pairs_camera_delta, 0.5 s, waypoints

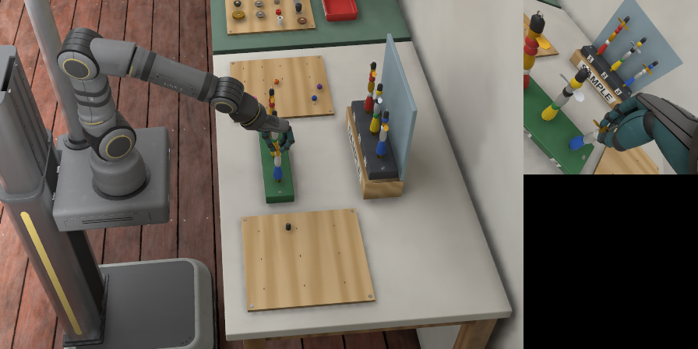R 36 -65 1603, 3 67 74, 99 -12 7, 6, tips 13 31 105, 20 49 106, 6 50 105. Base. Camera 1286, -3 -67 -74

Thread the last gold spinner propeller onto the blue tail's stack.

position x=+0 y=+1 z=+2 grip=+5 thumb thumb_x=+0 thumb_y=-3 thumb_z=+0 index index_x=+0 index_y=+3 index_z=+0 middle middle_x=+0 middle_y=+3 middle_z=+0 | base forward=+0 left=+0 turn_left=+0.0
